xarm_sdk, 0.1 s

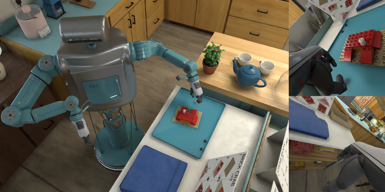R 352 -122 983, 0 0 -100, 99 16 0, 54, tips 15 0 124, 16 95 125, 6 43 74. L 160 552 875, 4 1 -100, -95 -30 -4, 15, tips 17 -25 106, 17 -68 107, 6 -43 74. Base. Camera 1050 115 2130, -62 8 -78, 19 98 -6
right.set_servo_cartesian([351.9, -122.4, 982.9, 179.8, -0.1, 99.1])
right.set_gripper_position(481)
right.move_thumb(15.3, -0.3, 124.1)
right.move_index(15.6, 94.5, 125.0)
right.move_middle(6.2, 43.4, 74.4)
left.set_servo_cartesian([159.5, 552.1, 875.3, -178.0, -0.3, -72.6])
left.set_gripper_position(137)
left.move_thumb(17.0, -25.4, 106.2)
left.move_index(17.3, -68.3, 107.4)
left.move_middle(6.3, -43.3, 73.7)
base.move(0.0, 0.0, 0.0)

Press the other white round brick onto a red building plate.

right.set_servo_cartesian([352.0, -122.1, 982.9, 179.8, -0.1, 99.1])
right.set_gripper_position(487)
right.move_thumb(15.3, -0.5, 124.0)
right.move_index(15.6, 95.0, 125.0)
right.move_middle(6.2, 43.4, 74.2)
left.set_servo_cartesian([148.5, 566.9, 866.1, -178.4, 0.1, -68.3])
left.set_gripper_position(138)
left.move_thumb(17.0, -25.5, 106.2)
left.move_index(17.8, -68.5, 107.9)
left.move_middle(6.3, -43.4, 73.6)
